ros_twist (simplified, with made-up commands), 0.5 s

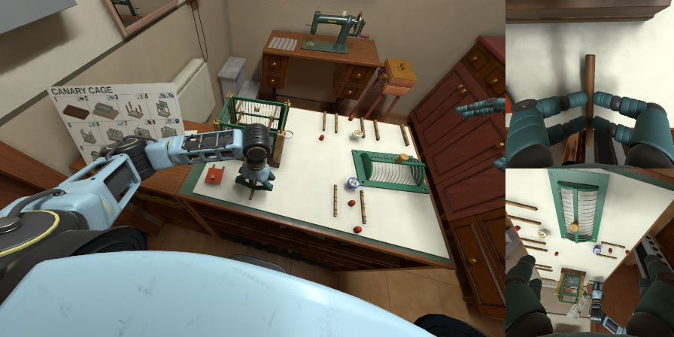R 522 -441 261, -1 45 -89, -98 -19 -9, 112, tips 19 -79 123, 19 79 122, -19 79 123, -19 -79 123. L 385 72 36, 0 0 -100, -3 -100 0, 4, tips 19 10 108, 19 -10 108, -19 -10 108, -19 10 108. Base. Head 14 57. Camera 122 15 562, 52 13 -84, 24 -97 0

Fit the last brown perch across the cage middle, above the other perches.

right_twist: {linear: {x: 0.001, y: -0.001, z: -0.001}, angular: {x: 0.00, y: 0.00, z: 0.00}}
right_gripper: {position: 0.112}
right_thumb: {thumb_x: 0.000, thumb_y: 0.000, thumb_z: 0.000}
right_index: {index_x: 0.000, index_y: 0.000, index_z: 0.000}
right_middle: {middle_x: 0.000, middle_y: 0.000, middle_z: 0.000}
right_ring: {ring_x: 0.000, ring_y: 0.000, ring_z: 0.000}
left_twist: {linear: {x: 0.028, y: 0.096, z: 0.207}, angular: {x: -0.36, y: 0.00, z: 0.03}}
left_gripper: {position: 0.000}
left_thumb: {thumb_x: 0.000, thumb_y: 0.000, thumb_z: 0.000}
left_index: {index_x: 0.000, index_y: 0.000, index_z: 0.000}
left_middle: {middle_x: 0.000, middle_y: 0.000, middle_z: 0.000}
left_ring: {ring_x: 0.000, ring_y: 0.000, ring_z: 0.000}
cmd_vel: {linear: {x: 0.000, y: 0.000}, angular: {z: 0.000}}
head: {pan: 0.00, tilt: 0.00}
